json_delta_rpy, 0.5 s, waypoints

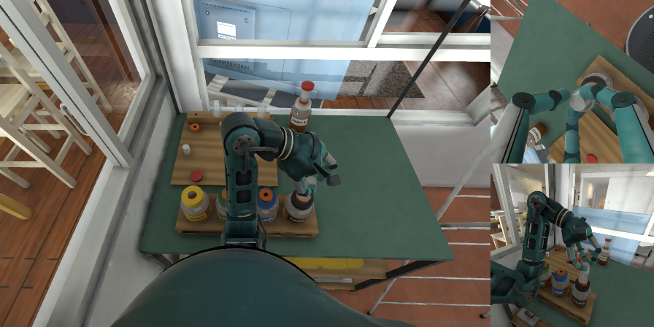R 364 -212 253, -3 -48 -88, 5 88 -48, 20, tips 0 -13 150, 18 10 152, -18 11 152. Base. Head -8 55. Camera 102 -10 729, 57 -8 -82, -14 -99 0

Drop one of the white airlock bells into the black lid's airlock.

{"arm": {"position": {"x": 0.4, "y": 0.0, "z": 0.9}, "grip": 0.26, "thumb": {"thumb_x": 0.0, "thumb_y": -15.3, "thumb_z": 2.2}, "index": {"index_x": 6.9, "index_y": 4.2, "index_z": 0.0}, "middle": {"middle_x": -6.4, "middle_y": 3.2, "middle_z": -0.1}}, "head": {"pan": 0.2, "tilt": 0.0}}
